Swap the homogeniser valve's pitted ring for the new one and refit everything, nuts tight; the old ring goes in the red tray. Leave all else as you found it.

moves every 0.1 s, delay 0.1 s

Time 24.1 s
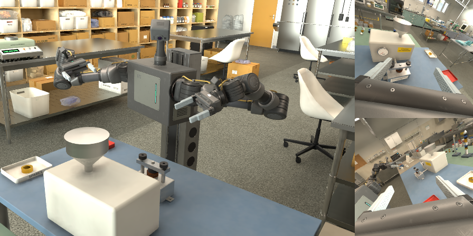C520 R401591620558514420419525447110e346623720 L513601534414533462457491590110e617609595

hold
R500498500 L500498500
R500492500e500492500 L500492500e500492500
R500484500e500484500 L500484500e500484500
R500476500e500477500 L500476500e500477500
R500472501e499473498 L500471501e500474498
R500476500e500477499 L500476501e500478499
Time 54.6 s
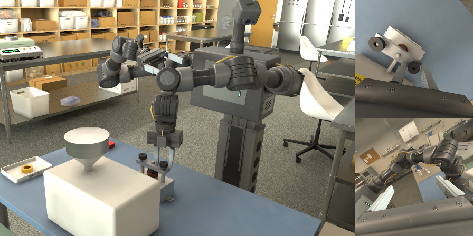C520 R501563556574514434433525430110e425595642 L499638503500600500597500477038e558558517

hold
L499500500500513500500
L500500500500534500500
L500500500500551500500
L500500500500558500500
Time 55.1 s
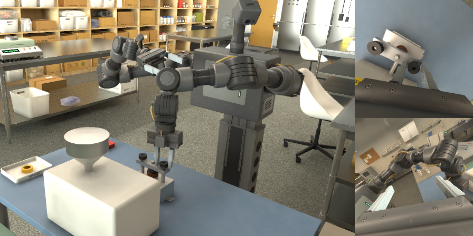C520 R501563556574514434433525430110e425595642 L499638503500600500591500459038e558557518

L500499500500559500500e501485505
L500499500500559500500
L501499500500559500500
L500500501500559500500
L500500500500559500500e501493503
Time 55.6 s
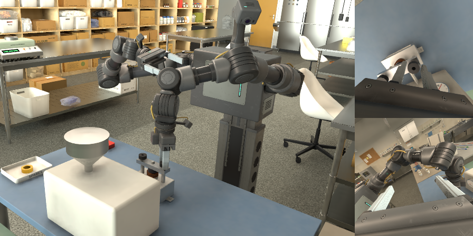C520 R501563556574514434433525430110e425595642 L499638503500600500515500401038e558551520

L500500500500560500500e501497501
L500500500500559500500e501499500
L500500500500560500500e501499500
L500500500500560500500e501501499
L500499500500560500500e502500499
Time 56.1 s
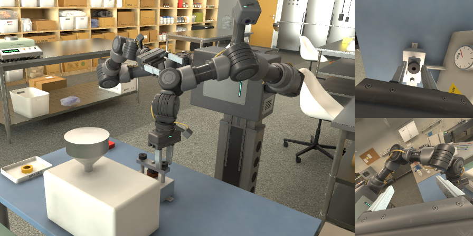C520 R501563556574514434433525430110e425595642 L499638504500600500424500435038e558549521

L500500500500559500500e501501499
L500500500500559500500e501499500
L500500500500560500500e500499501
L500499500500559500500e501499500
L501500500500560500500e501501499
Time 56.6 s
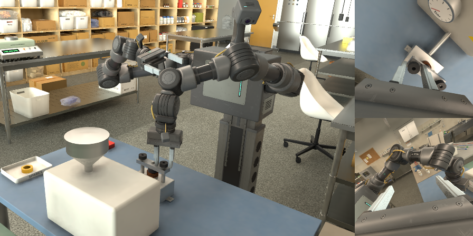C520 R501563556574514434433525430110e425595642 L499638503500600500404500529038e558549521

L501500499500560500500e501500499
L500500500500560500500e500499501
L500499500500559500500e500498501
L500500500500559500500e500500500
L500500500500559500500e500502499
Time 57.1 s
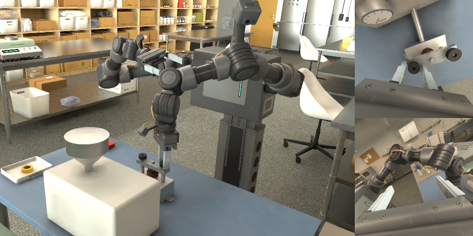C520 R501563556574514434433525430110e425595642 L499638503500600500474500597038e558549521

L500500500500560500500e500502499
L501500500500560500500e500500500
L500500500500560500500e500498501
L500500500500559500500e500498501
L500499500500559500500
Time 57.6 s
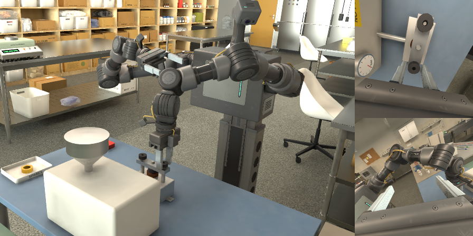C520 R501563556574514434433525430110e425595642 L499638503500600500568500573038e558549521

L500500500500560500500
L500500500500560500500
L500500500500560500500
L501499501500547500500
L501499501500525500500
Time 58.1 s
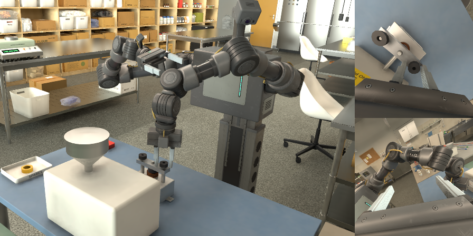C520 R501563556574514434433525430110e425595642 L499639503500600500598500481038e557544524

L501500500500508500500
hold
L500500500500500500482
hold
hold
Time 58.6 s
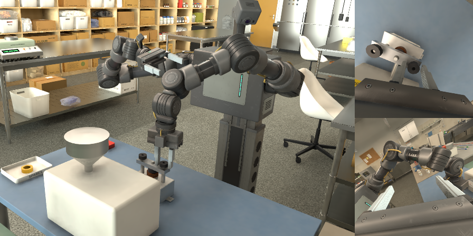C520 R501563556574514434433525430110e425595642 L499638503500600500591500459038e557543525

hold
hold
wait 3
L500499500500477500500
L500499500500455500500
L500499500500442500500
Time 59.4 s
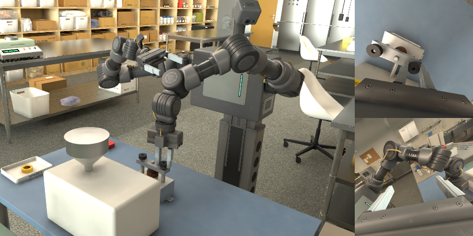C520 R501563556574514434433525430110e425595642 L499638504500600500595500468028e557543525

L500499500500441500500
L500499500500441500500e502517490
L500499500500440500500
L500499500500440500500
L500499500500440500500
